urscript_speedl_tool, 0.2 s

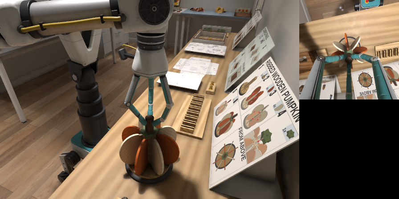R 3 328 414, 0 100 0, 90 0 45, 15, tips 0 -14 198, 11 7 198, -13 7 198. Camera 1303, 1 53 85, 100 -1 0

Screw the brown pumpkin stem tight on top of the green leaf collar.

speedl(in_tool([0.000, 0.002, 0.000, 0.00, 0.00, 0.15]), a=5)
rq_move(238)
set_thumb([0.000, -0.005, 0.001])
set_index([0.008, 0.001, 0.005])
set_middle([0.000, 0.000, 0.000])
